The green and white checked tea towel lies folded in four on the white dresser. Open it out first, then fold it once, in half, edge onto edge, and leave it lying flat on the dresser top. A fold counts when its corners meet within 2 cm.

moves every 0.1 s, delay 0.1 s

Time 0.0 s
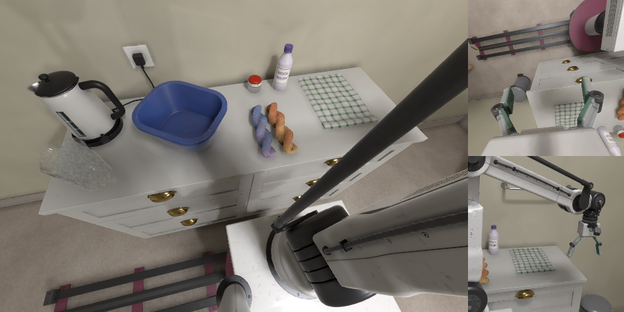C559 R663582307500600500402500479126e551485258

hold
R500500501
R499500502 B500500498
R498500504500499500500 B500500496
R497500505 B500500494
R496500507500498500500 B500500492
R495500510500497500500 B500500491
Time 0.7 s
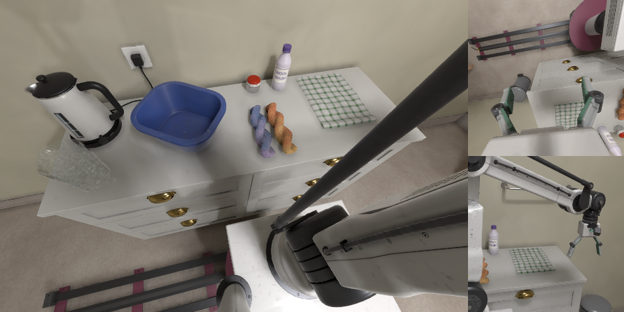C559 R662582308500600500402500479126e551485258

R494500512500497500500 B500500489
R492500514500497500500 B500500487
R491500515500496500500 B500500485
R490500517500496500500 B500500484
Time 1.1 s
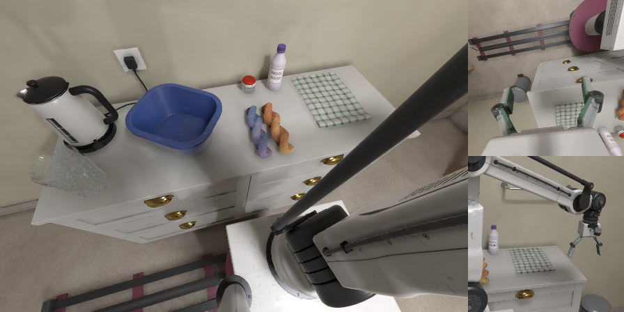C559 R661582311500600500403500476126e551485258

R489500518500495500500 B500500483
R488500519500495500500 B500500482
R487500520500494500500 B500500480
R486500521500494500500 B500500479
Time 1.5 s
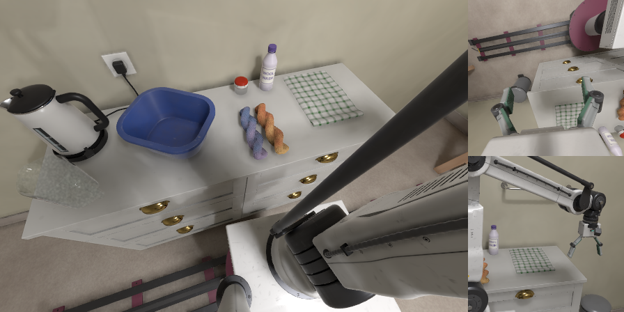C559 R657582316500600500404500471126e550485258

R485500522500494500500 B500500478
R484500523500494500500 B500500477
R483500524500494500500 B500500477
R482500524501494500500 B500500476
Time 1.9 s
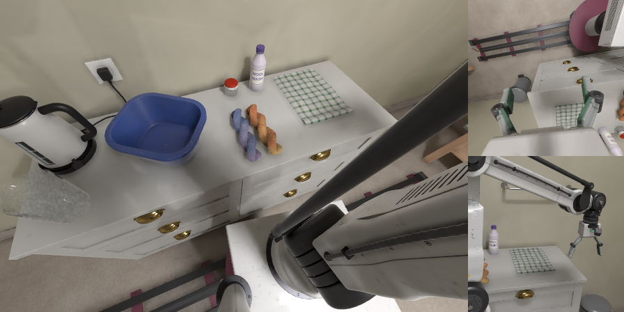C559 R653582323500600499406500465126e550485258

R481500524501493501500 B500500476
R480500524500493501500 B500500476
R480500524500493500500 B500500476
R480500523500493500500 B500500476
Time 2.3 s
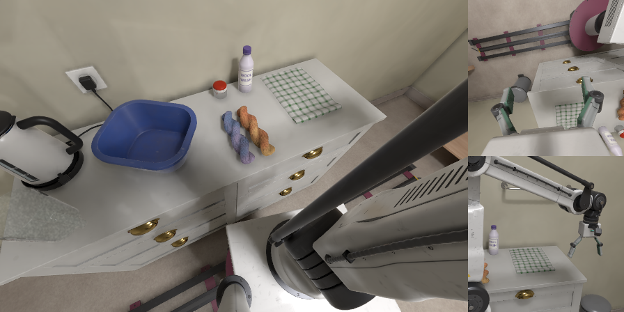C559 R647582331500600500409500458126e549485258

R479500522500493500500 B500500476
R479500522500493500500 B500500476
R479500521500494500500 B500500477
R479500520500494500500 B500500478
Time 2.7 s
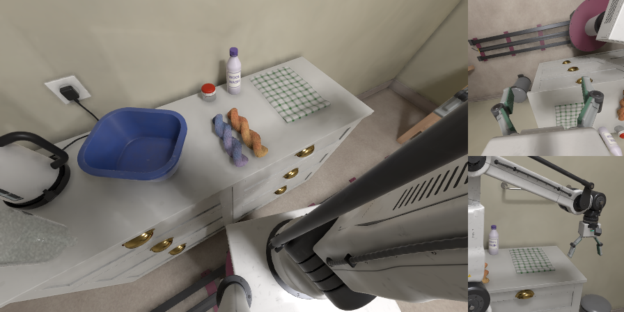C559 R641582338500600500413500452126e548485258

R480500519500494500500 B500500478
R481500518501494501500 B500500479
R481500516501494501500 B500500481
R482500515500495500500 B500500482
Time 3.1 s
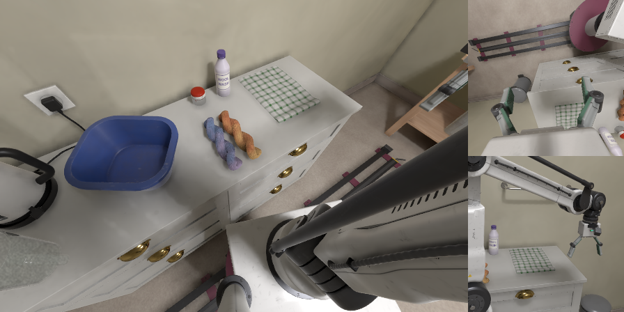C559 R634582344500600500416500446126e548485258

R483500514500495500500 B500500483
R485500513500496500500 B500500485
R486500511500496500500 B500500487
R487500510500497500500 B500500488
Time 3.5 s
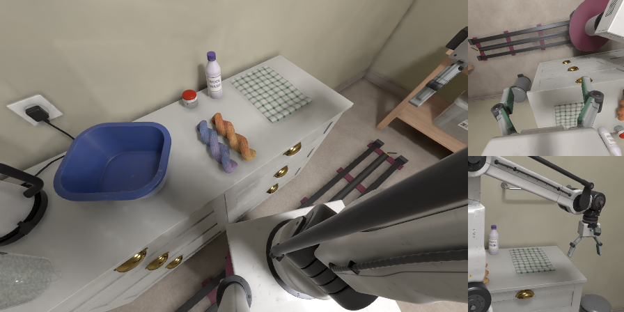C559 R629582349500600500419500441126e548485258

R489500509500497500500 B500500489
R490500507500497500500 B500500491
R492500506 B500500494
R494500504 B500500496
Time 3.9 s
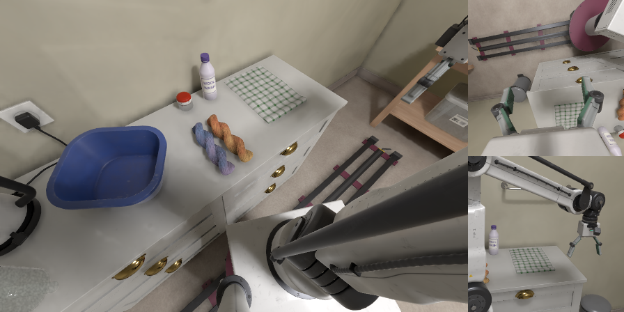C559 R625582352500600500421500439126e547485258

R496500503500499500500 B500500497
hold
hold
hold
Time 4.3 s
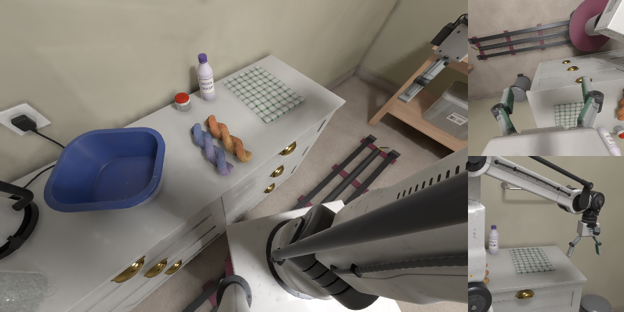C559 R624582353500600500422500438126e547485258

hold
R492503506
R483507513500500500495
R470512523
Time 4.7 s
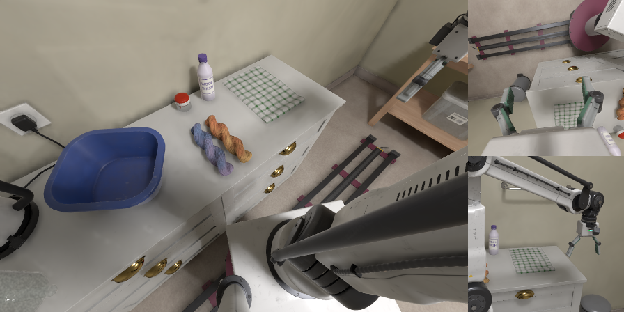C559 R623582354500600500422500437126e547485258

R460515530500501500493
R452518536
R448519539
R446520540
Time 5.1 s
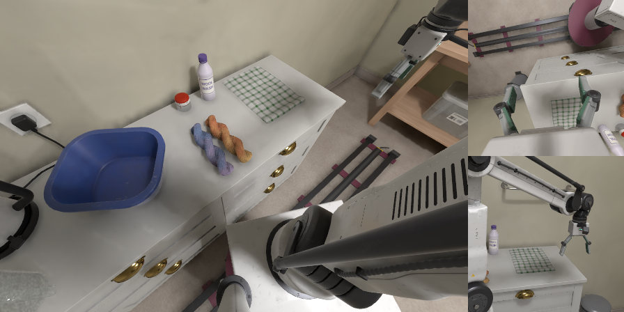C559 R610587363501600499422500438119e548485260

R446520541500501501496
R445521541
R446521541
R445521541501501501500
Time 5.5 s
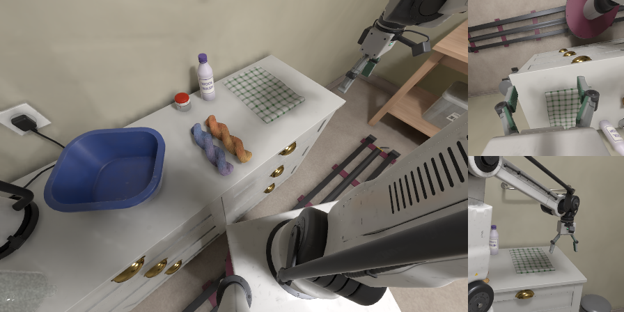C559 R593594376501600499421500439115e550485266

R445521541501501501495
R445521541
R445520541
R445520540500501501500
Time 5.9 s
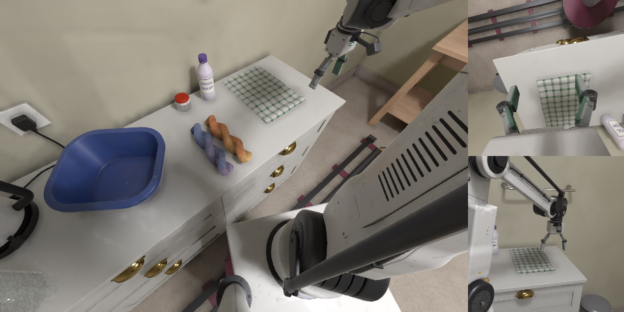C559 R576600389501600499420500439110e551487276

R446520541500501500496
R446521541
R445521541501501501500
R445521541501501501497
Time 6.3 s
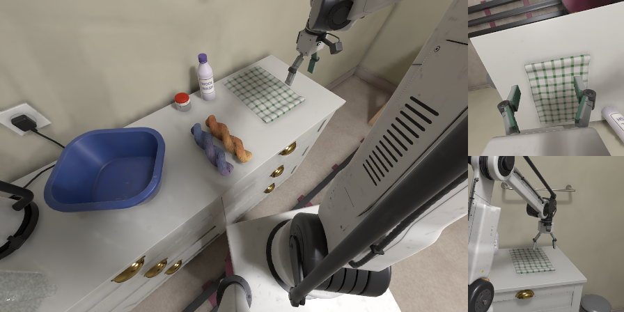C559 R559607402501600499420500440106e549490288

R446520540501501501495
R447520539
R450519537
R458516531
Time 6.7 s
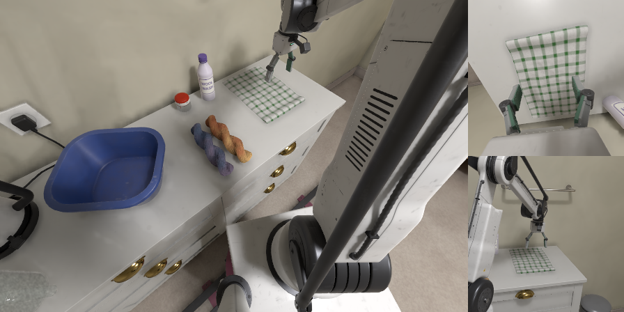C559 R543613415501600500419500441101e545494301

R468512524
R480508514
R490504507
hold
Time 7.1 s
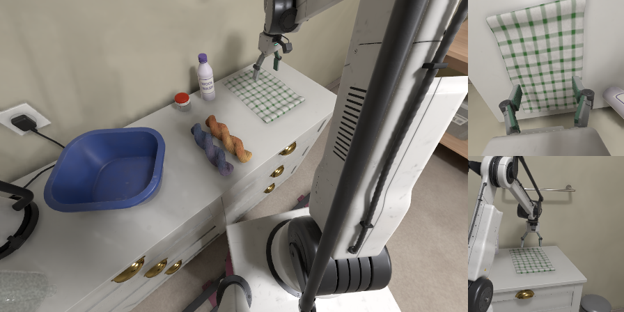C559 R533617422500600500419500441101e541499310

R499500501
R500500501500501500500
hold
R500500500
hold
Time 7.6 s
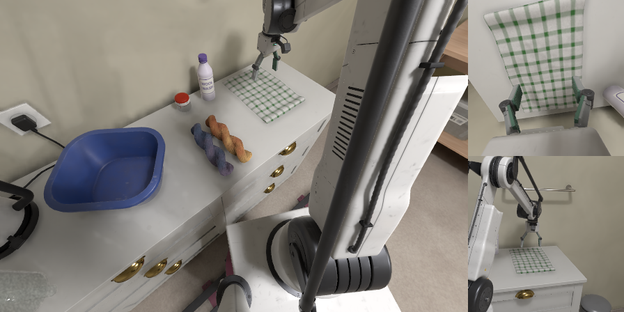C559 R532617422500600500419500442101e541499311

R500502500
R501510500
R501521501
R502533501
R503540501
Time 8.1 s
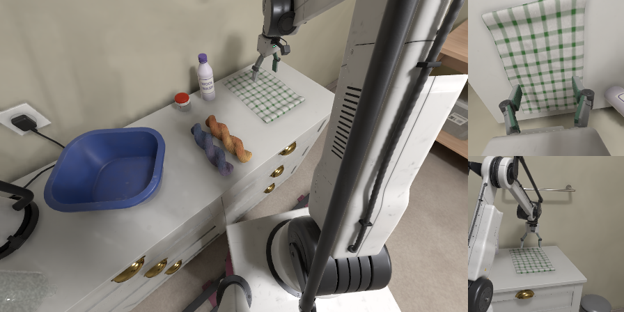C559 R532618422500600500419500442101e541500312

R503539501
R502533501
R501526500
R500521500
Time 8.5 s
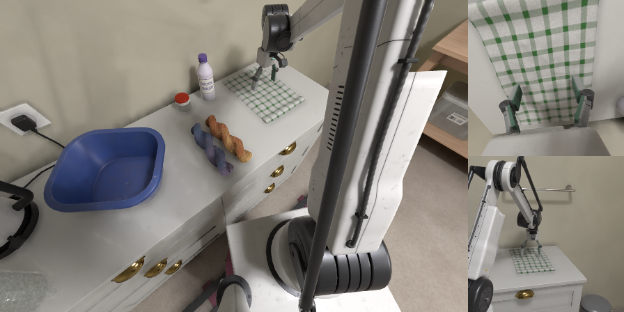C559 R533631423500600500419500442101e541504318

R500519500
R500517500
R500512500
hold
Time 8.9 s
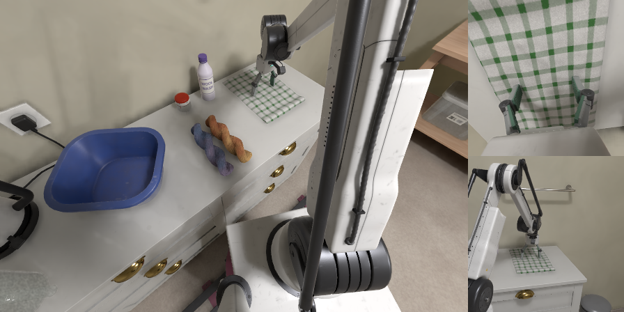C559 R533638423500600500419500442101e541506321

hold
hold
R500502500
R500503500
hold
R500503500
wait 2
R501503498500493500500
R503503496500485500500
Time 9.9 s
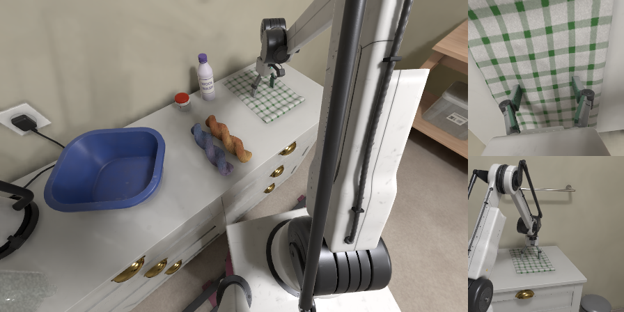C559 R533639423500600500419500442101e540507322

R504503494500477500500
R505503492500472500500
R505503491500469500500
R505503490500467500500
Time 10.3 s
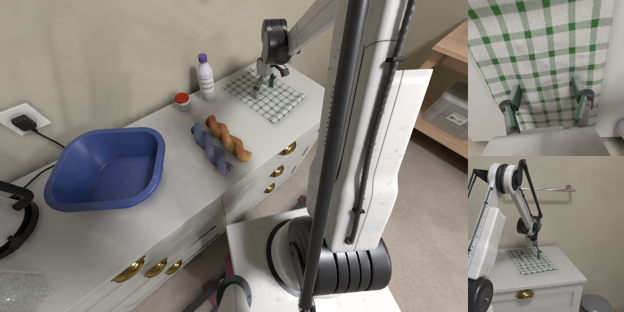C559 R534639421500600500431500427101e541506321

R504503490500467500500
R503502490500466500497
R501502491500466500509
R500502491500466500500
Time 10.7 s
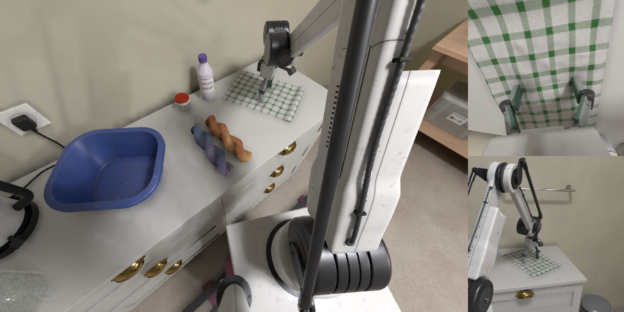C559 R535639418500600500460500408100e541505320

R499503491500467500500
R498503491500467500500
R496503491500467500500
R495502491500466500500
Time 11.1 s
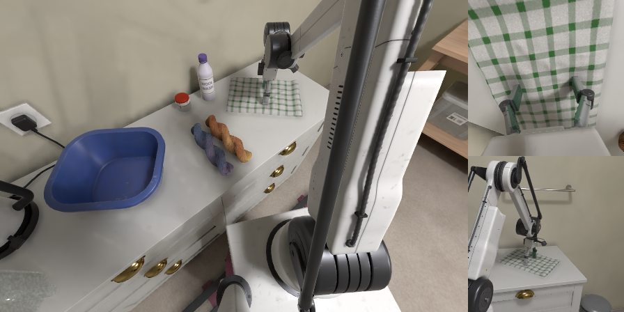C559 R535639416500600500495500400100e541504318

R495502491500466500500
R494503490500466500500
R492503489500468500500
R488502487500470500500
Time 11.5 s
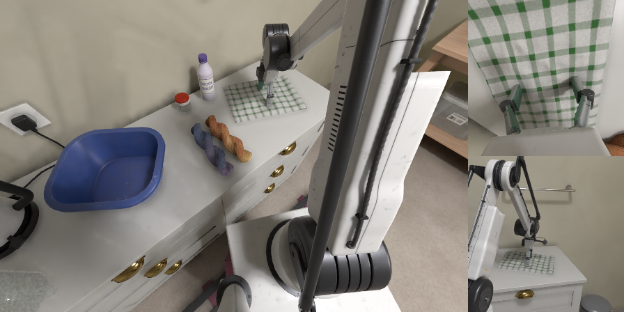C559 R534639413500600500530500405100e541503316

R480502482500474500500
R473502477500478500500
R471503476500482500500
R473503479500486500500
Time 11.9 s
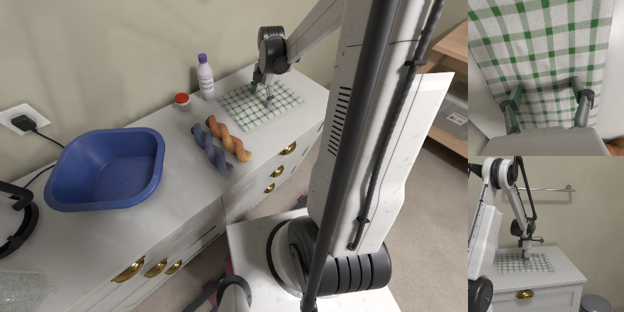C559 R529639408500600500556500417100e539501313

R481503486
hold
hold
hold
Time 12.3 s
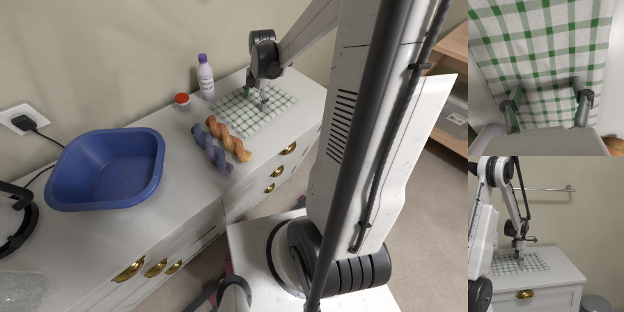C559 R522639403500600500566500425100e537500311

hold
hold
R499494499
R498485497500500500490
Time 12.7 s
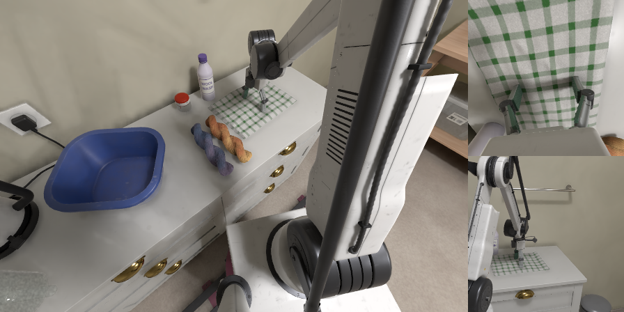C559 R522639403500600500566500425100e536500311

R494477486500500500490
R488473474500501500471
R482476460
R477480451500502500473
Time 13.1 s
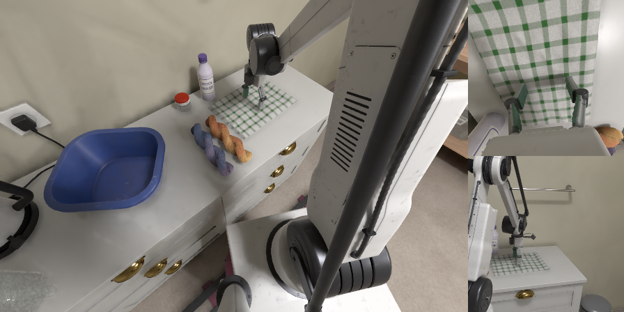C559 R519633398500600500566500425074e537497305

R475484445500502500500
R474486443499503500474
R475487445
R476489449499502500487
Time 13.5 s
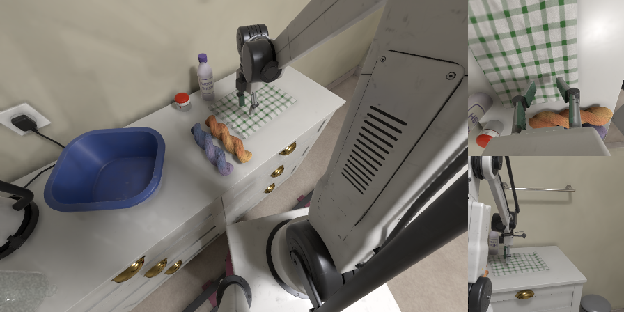C559 R511627381500600500564500423040e536491290

R480491458
R485493468500502501500
R491496480
hold
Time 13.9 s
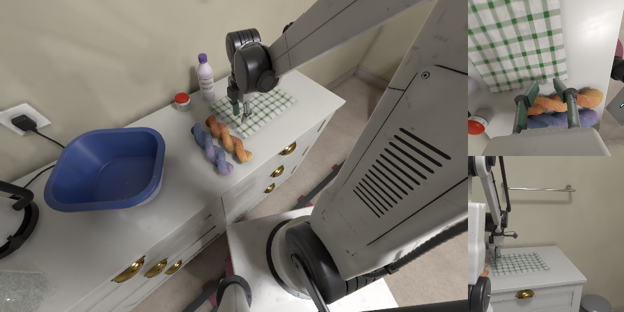C559 R505624368500600500562500422033e537487279

hold
hold
hold
R503507497
R506515495
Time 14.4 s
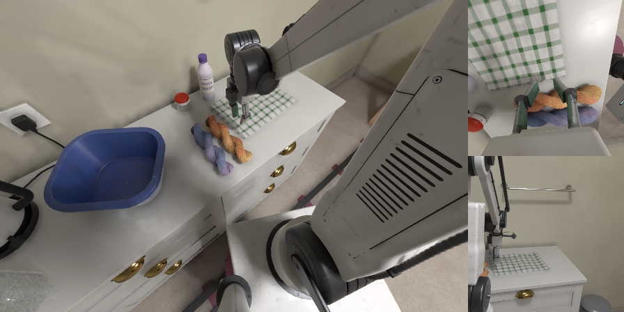C559 R504624367500600500562500421033e538487276

R508522493
R508524494
R506524495
R504522497
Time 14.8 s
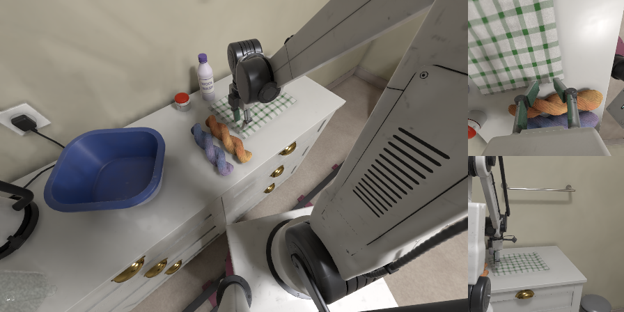C559 R506630365500600500562501421033e537488279

R502521499
R501519499
hold
R500507500
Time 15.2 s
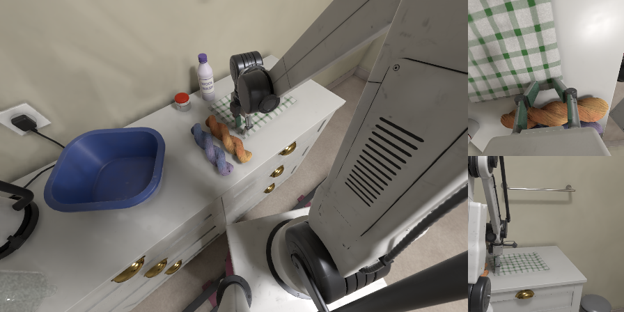C559 R507636364500600500562501421033e535489285

hold
hold
hold
R499501500500500500494
R499501501500500500490
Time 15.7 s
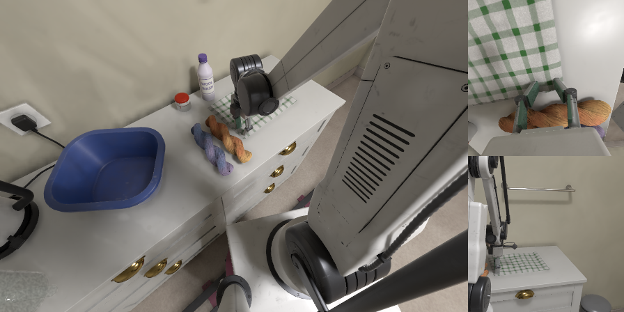C559 R507638364500600500562500421033e535490287

R499501501500500500490
R499501502500500499490
R498501502500500499490
R498502502500500500491
